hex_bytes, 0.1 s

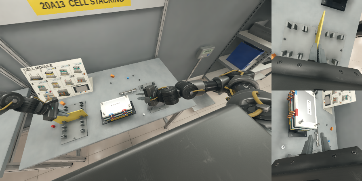R 19 528 340, -71 60 37, -34 -75 56, 23. L -471 639 263, 39 91 14, 34 0 -94, 3. Base. Camera 1602, 0 81 59, 100 0 0

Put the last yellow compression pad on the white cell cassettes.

800800800800800800CB1800800800800800800FFF800800800
